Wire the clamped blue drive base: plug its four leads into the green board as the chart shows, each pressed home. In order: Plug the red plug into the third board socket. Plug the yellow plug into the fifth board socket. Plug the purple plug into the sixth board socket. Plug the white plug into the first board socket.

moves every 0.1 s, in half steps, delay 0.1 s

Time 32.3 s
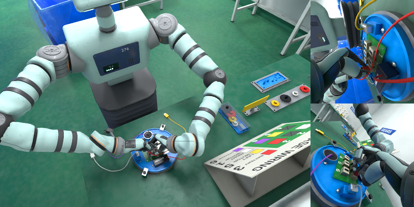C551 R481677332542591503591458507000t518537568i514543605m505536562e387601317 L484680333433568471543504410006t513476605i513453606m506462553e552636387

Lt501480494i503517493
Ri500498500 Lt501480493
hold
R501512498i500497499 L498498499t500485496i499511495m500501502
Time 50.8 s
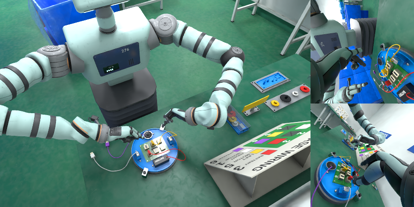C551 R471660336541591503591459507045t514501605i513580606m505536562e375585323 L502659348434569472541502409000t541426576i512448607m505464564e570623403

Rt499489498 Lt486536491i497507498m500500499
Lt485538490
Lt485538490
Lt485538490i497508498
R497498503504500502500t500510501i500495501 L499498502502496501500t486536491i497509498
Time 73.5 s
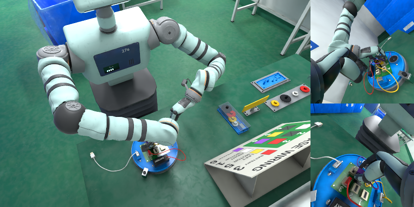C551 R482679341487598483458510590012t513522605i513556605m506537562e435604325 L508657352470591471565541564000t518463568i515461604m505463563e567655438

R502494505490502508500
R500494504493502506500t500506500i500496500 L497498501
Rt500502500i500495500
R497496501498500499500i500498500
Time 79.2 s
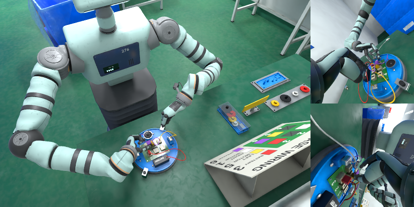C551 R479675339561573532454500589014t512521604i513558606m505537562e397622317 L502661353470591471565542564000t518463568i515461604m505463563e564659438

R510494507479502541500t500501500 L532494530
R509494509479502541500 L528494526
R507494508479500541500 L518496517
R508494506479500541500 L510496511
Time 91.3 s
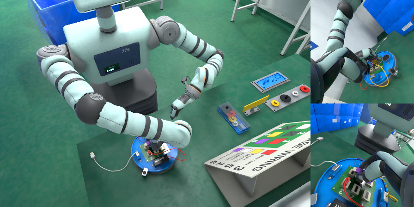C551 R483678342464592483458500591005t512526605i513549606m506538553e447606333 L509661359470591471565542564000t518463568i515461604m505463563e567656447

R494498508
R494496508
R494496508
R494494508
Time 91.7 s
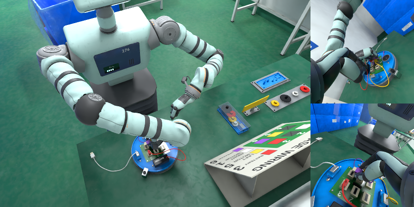C551 R483678343464592483458500591005t513525605i513548606m506538553e447606333 L509661359470591472565542564000t518463568i515461604m505463563e567656447

R492494507
R492492507
R494492508
R495494506
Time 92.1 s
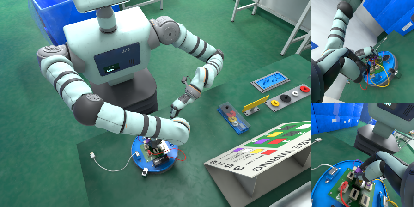C551 R482677344464592483458500591006t514525605i513548606m506538553e446605332 L509661359470591471565541564000t518463568i515461604m505463563e567656447

R493494506
hold
R496494505
hold
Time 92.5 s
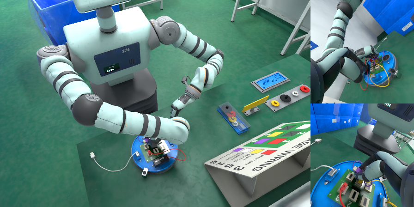C551 R482677344464592483458500591006t514525605i513547606m506538553e446605332 L509661359470591472565542564000t518463568i515461604m505463563e567656447

hold
hold
hold
hold
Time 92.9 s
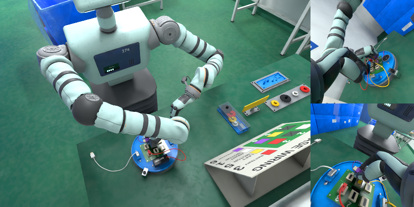C551 R482676345463592483458500591006t514525605i513547606m506538553e446605332 L509661359470591472565541564000t518463568i515461604m505463563e567656447

hold
hold
hold
hold
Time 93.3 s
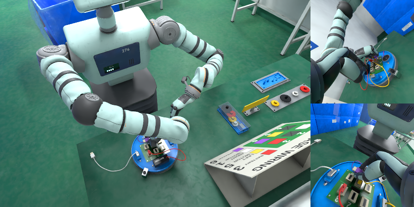C551 R482676345463592483458500591006t514525605i513548606m506538553e446605332 L509661359470591471565541564000t518463568i515461604m505463563e567656447

hold
R494496504
R493494506
R494494504
R494494504
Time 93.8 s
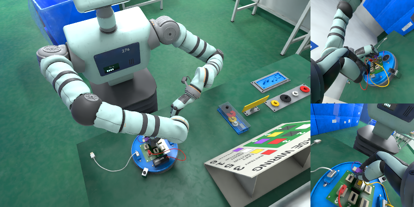C551 R481676345463592483458500591006t514525605i513548606m506538553e445604332 L509661359470591471565542564000t518463568i515461604m505463563e567656447

R494494504
R493492501
R493492501
hold
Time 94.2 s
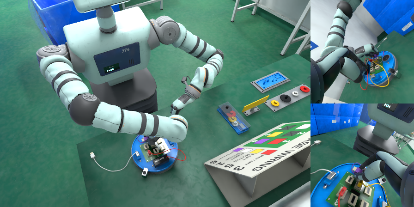C551 R480675345464592483458500591006t514525605i513548606m506538553e444603331 L509661359470591471565542564000t518463568i515461604m505463563e567656447

hold
hold
R495494502
R490490502
R483486503500502500500
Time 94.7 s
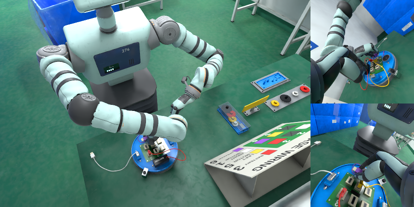C551 R480674346463592483458500591006t514525605i513548606m506538553e443602330 L509661359470591471565542564000t518463568i515461604m505463563e567656447

R476484504500506500500
R467482505500516500500
R461484504500524500500
R454488503502534501500 L496498498
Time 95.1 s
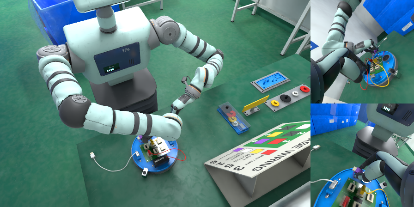C551 R474671346462592486466500594006t514525605i513548606m506538553e435600325 L509661359470591471565542564000t518463568i515461604m505463563e567656447

R449492501502544501500 L494498495
R446492502502550501500 L488498492
R448494503502550501500 L485500489
R449498501500550500500 L482502485
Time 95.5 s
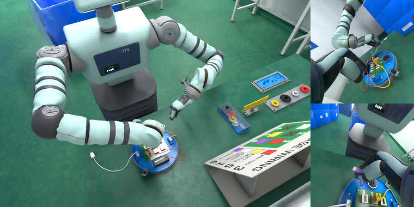C551 R463670347460592500499500600006t513525605i514548606m506538553e415602318 L508661357470591472565541564000t518463568i515461604m505463563e566657444

R449500501500550500500 L480502482
R452506500502550501500 L477502478
R453514498502550501500 L477502478501500498500
R455518497500548500500 L479504479
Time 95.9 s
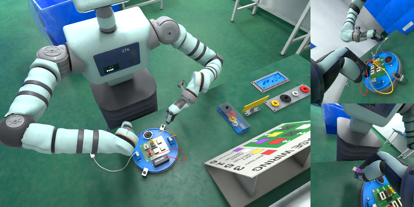C551 R453671347463591515537500593006t513525605i514548606m506538553e394605316 L503662353470591472565541564000t518463568i515461604m505463563e564659437

R455520497501548498500 L479502479
R456522500501550498500 L483500484498500499500
R456522500500548500500 L485500489e498500481
R461520500500542500500 L490500493
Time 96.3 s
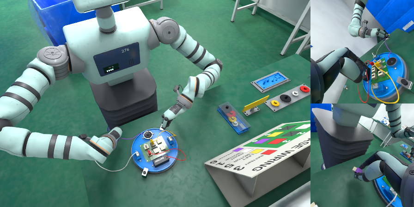C551 R443677347471592528569499573006t513525605i514548606m506538553e374607320 L499663348471591472565541564000t518463568i515461604m505463563e563660432

R467520500500536500500 L495500496
R474520499500528500500
R480520500500522500500
R484518501500516500500
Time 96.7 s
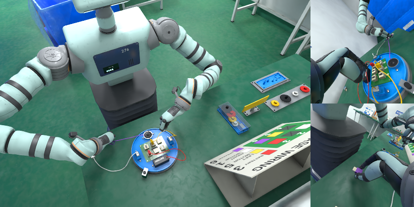C551 R437681347479592534584499554005t513525605i514548606m506538553e365608324 L498664347471591472565541564000t518463568i515461604m505463563e563660431

R488514503500510500500e491500505
R492508503500506500500
R495504502500504500500
hold
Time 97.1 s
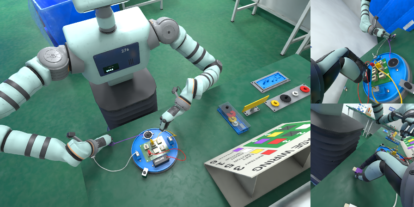C551 R435685347482592536589499546005t512525605i514548606m506538553e362608325 L498664347471591471565541564000t518463568i515461604m505463563e563660431

hold
hold
hold
hold
hold
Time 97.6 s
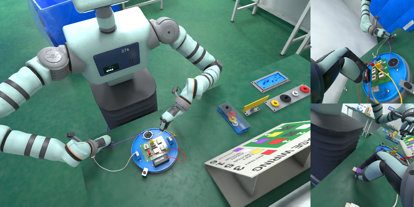C551 R435685347482592536589499546005t512525605i514548606m506538553e361608326 L498664347471591471565541564000t518463568i515461604m505463563e563660431

hold
R502496501
R504496502
R501498503
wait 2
R501498503 L493502501
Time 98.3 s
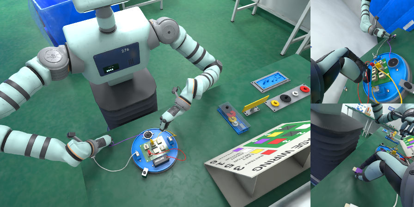C551 R435685347482592536589499546005t512525605i514548606m506538553e362608325 L498664347471591471565541564000t518463568i515461604m505463563e563660431

R504500502 L482506501
R504502502 L470514499
R505504502 L460520497
R508504502 L459522494
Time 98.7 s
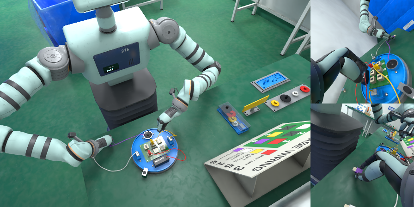C551 R436686347482592536589499546005t512525605i514548606m506538553e362609325 L495666347471591472565541564000t518463568i515461604m505463563e561662430

R508504502 L466524493
R507504503 L478522494
R505504502 L488520497
R504504502 L495514498
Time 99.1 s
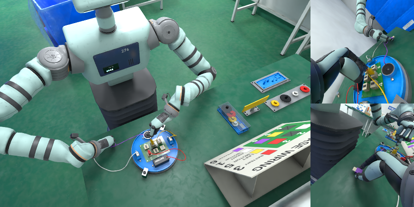C551 R437688347482591536589499546005t512525605i514548606m506538553e364610324 L487672345471591471565541564000t518463568i515461604m505463563e555667428

R504502502 L497508501
R502500501 L499506502
R499502502 L499506502
L499506502
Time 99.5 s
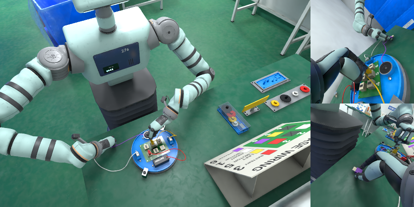C551 R438688347482592536589499546006t513525605i514548606m506538553e365611324 L487675345471591471565541564000t518463568i515461604m505463563e554668428

L500504500
L503502499
L503502497
L504502495i499498501
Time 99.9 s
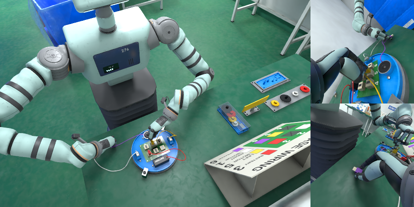C551 R438688347482592536589500546005t513525605i514548606m506538553e365611324 L487676345471591471565541564000t518463568i515462604m505463563e554668428

L502504495
L504506495
L503510497i499498501
L503510499
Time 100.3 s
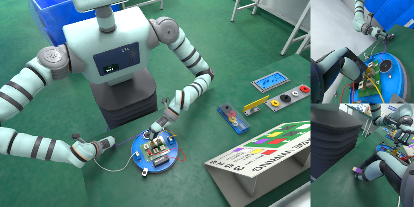C551 R438688347482592536589500546005t513525605i514548606m506538553e365611324 L487676344470591471565541563000t518463568i514460605m505463563e554668428

L504512502
L504514500
L503514499
hold
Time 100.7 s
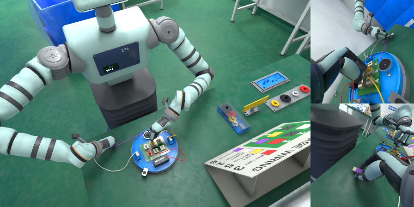C551 R438688347482592536589500546005t513525605i514548606m506538553e365611324 L488676344470591471565542563000t518463568i514458605m505463563e554668429

hold
R500500500t500510497i501491497 L499510497
R499498502t499500500i500499500 L499506497i500501500
Rt500499500i500501500 L499500497i500501500e504494491
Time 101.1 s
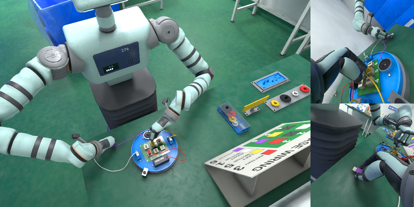C551 R438688347482592536589500546006t512525605i513549606m506538553e365611324 L488676344470591471565542563000t518463568i514458605m505463563e554668429

R500498500t500498500i500501500 L497496497i500502499
Rt500497500i500501499 L498492499
R499498502t500497500i500502499 L499488502
Rt500492500i500510499m500498503 L499484502
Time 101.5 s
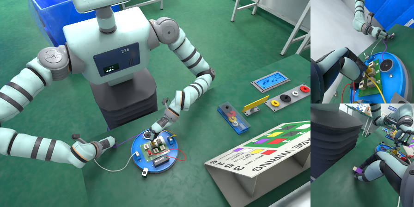C551 R438688347482592536589499546009t513523605i513551606m506538553e365611324 L487676343471591472565541564000t518463567i515462604m505463563e554668428

Rt499491499m500499503 L499478502i500499500
Rt499492499m500499506 L503470503
Ri499502500m500500505 L507462503i500499500
Rt500502500m500500505 L513460506i500499500
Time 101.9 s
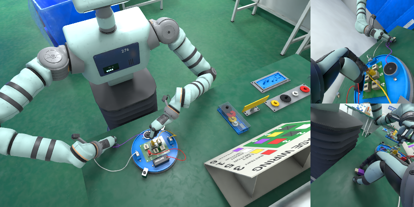C551 R438688347482592536589499546022t512514604i513560605m506537558e365611324 L488669343471591471565541564000t518463567i515462604m505463563e556665425

Rt500505500m500500504 L515462505
Rm500500502 L514474504i500499500
Rm499500502 L511484505
hold
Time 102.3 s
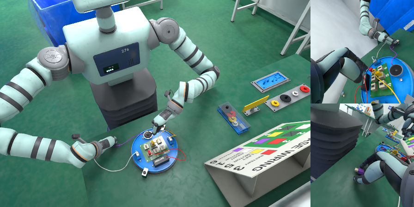C551 R438688347482592536589499546017t513519604i512560605m506537562e365611324 L491664344471591471565541564000t518463567i515463604m505463563e559662425

Li500499500
hold
hold
hold
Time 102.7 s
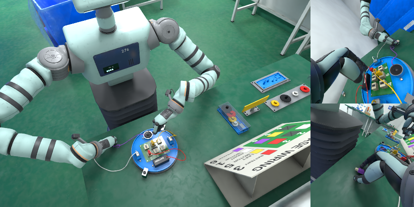C551 R438688347482592536589499546017t513519604i512560605m505536562e365611324 L491664344471591471565541564000t518463567i515463604m505463563e559662425

hold
hold
hold
hold
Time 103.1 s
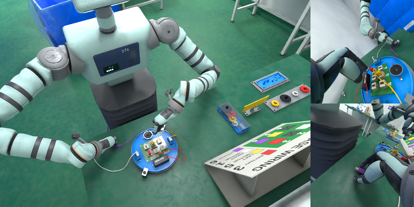C551 R438688347482592536589499546017t513519604i512560605m505536562e365611324 L491664344471591471565541564000t518463567i515463603m505463563e559662425

hold
hold
hold
hold
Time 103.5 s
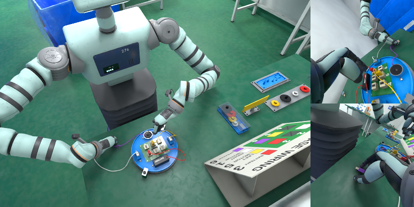C551 R438688347482592536589499546017t513519604i512560605m505536562e365611324 L491664344471591471565541564000t518463567i515463603m505463563e559662425

hold
hold
hold
R501496503502500501500t500501500i500498500
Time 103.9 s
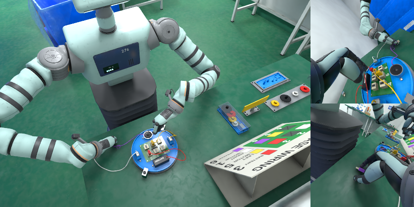C551 R438688347482592536589499546017t513519604i512560605m505536562e365611324 L491664344471591471565541564000t518463567i515463603m505463563e559662425

R501494503504500502500t500504500i500495500
R503492503505498504500
R505490504508496506500t500504500i500495500
R505490502511496505500t500503500
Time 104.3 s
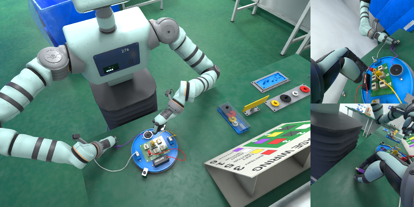C551 R438687347480590539588500547012t513522604i512556605m505536562e366611323 L491664344471591471565541564000t518463567i515463603m505463563e559662425

R505488502510498507500t500501500
R508490502512496508500t500506499i501493498m500500499
R509494500514496508500t500500501i500499500m501500500
R509496500512496508500t501505499i501495499m500500499
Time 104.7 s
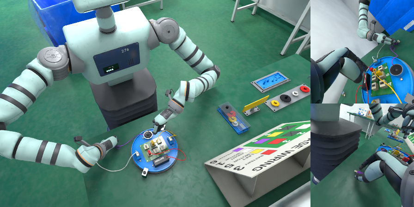C551 R440685347473584548587500549005t513526604i513551604m505536562e371613321 L491664344471591471565541564000t518463567i515463603m505463563e559662425

R509496500510496507500t500499501i500503501m500500501
R506496501508496506500
R502496501507498503500i499503501
hold
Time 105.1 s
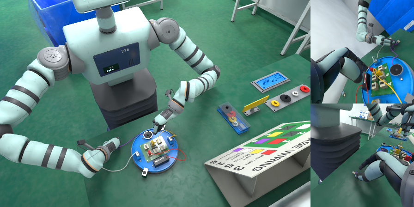C551 R441685347468579553586500552007t513525605i513553605m505536563e375614320 L492664344471591471565541564000t518463567i515463603m505463563e559662425

hold
R501498503
hold
hold
hold
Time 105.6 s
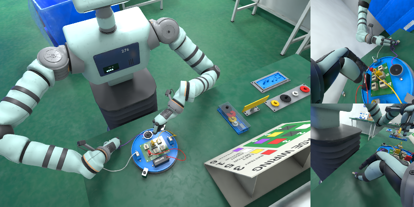C551 R441685347468579553586500552007t513525605i513553606m505536563e375614320 L492664344471591471565541564000t518463567i515463603m505463563e559662425

R500498500500506500500t500502500i500499500
R500500500500512500500
hold
hold
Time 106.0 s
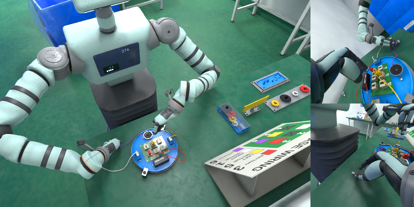C551 R442685347471579555588500547005t513527605i513552606m505536563e373615320 L491664344471591471565541564000t518463567i515463603m505463563e559662425

R499500502
R499502502
R497504501t499500499
R496504500t499500499
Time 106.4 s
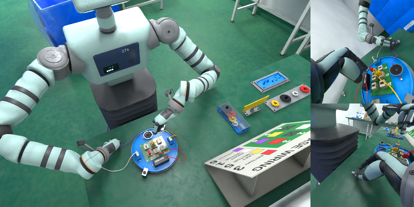C551 R442686347471579555588500547005t514527605i513552606m505536563e373615320 L491664344471591471565541564000t518463567i515463603m505463563e559662425

R496504500
R497506501
R497504501
R497504501
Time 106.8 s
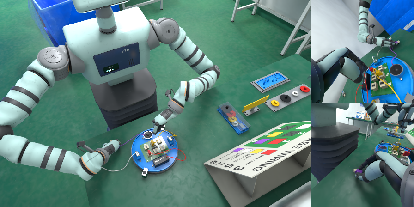C551 R441687346471579555588500547005t513527604i513552606m505536563e373616320 L491664344471591471565541564000t518463567i515463603m505463563e559662425

R497504501i500499500
R499504502t500501500
R499502502
R499502502i500499499
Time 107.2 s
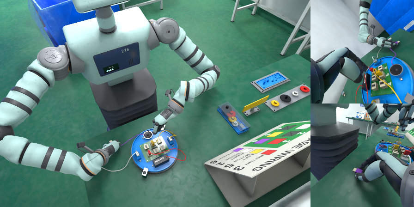C551 R441688346471579555588500547006t513526604i513552606m505536563e373616320 L491664344471591471565541564000t518463567i515463603m505463563e559662425

Rt500502500
hold
Rt499501500i500498499m500500499
Rt499505499i500494499
